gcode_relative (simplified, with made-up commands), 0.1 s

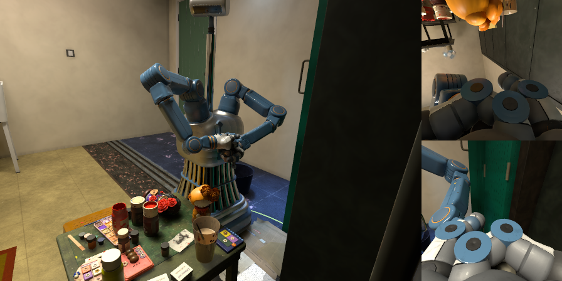R 411 -208 769, 27 96 6, 96 -27 0, 0, tips 0 -20 119, 15 -12 51, -15 -12 80. L 423 -289 697, 38 -92 -5, 92 38 3, 0, tips 0 20 119, 15 12 51, -16 14 76. Camera 1034 -932 1042, -71 64 -29, 66 75 4

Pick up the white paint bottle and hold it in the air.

T1 G91 G1 X0.0 Y0.0 Z0.0 A0.0 B0.0 C0.0 S7.3
T2 G91 G1 X0.0 Y0.0 Z0.0 A0.0 B0.0 C0.0 S5.7
